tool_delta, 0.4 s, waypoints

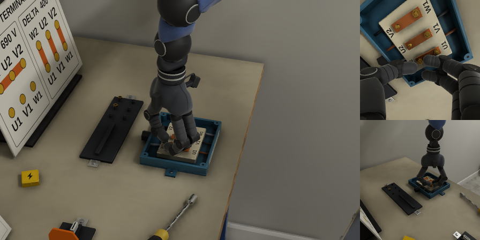R -11 882 1071, -3 100 -3, 66 0 -75, 8, tips 0 -16 158, 15 15 161, -15 14 160. Base. Camera 1718, 1 60 80, 100 -2 0

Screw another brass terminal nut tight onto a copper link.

R502505500496500410499t500500500i500500500m500499500 B500500500
